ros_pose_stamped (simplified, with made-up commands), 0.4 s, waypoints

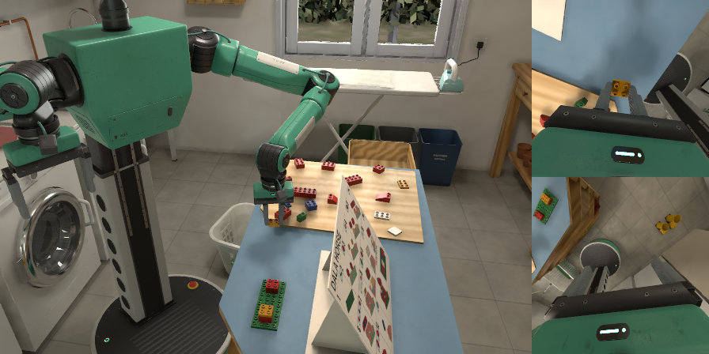R 446 -369 412, 0 0 -100, 0 -100 0, 110. L 458 177 81, 0 1 -100, -67 -74 0, 31. Base. Camera 1193 -569 840, -62 60 -50, 71 71 -2
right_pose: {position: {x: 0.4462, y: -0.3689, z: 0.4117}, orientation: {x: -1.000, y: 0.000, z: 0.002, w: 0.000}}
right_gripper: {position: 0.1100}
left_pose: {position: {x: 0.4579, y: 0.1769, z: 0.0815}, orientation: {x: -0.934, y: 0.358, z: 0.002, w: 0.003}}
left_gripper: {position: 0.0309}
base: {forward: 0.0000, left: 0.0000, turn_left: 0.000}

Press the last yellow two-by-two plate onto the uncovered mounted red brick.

right_pose: {position: {x: 0.4452, y: -0.3692, z: 0.4121}, orientation: {x: -1.000, y: 0.000, z: 0.001, w: 0.000}}
left_pose: {position: {x: 0.5760, y: 0.0594, z: 0.0721}, orientation: {x: -0.887, y: 0.462, z: 0.002, w: 0.001}}
left_gripper: {position: 0.0212}
base: {forward: 0.0000, left: 0.0001, turn_left: 0.000}
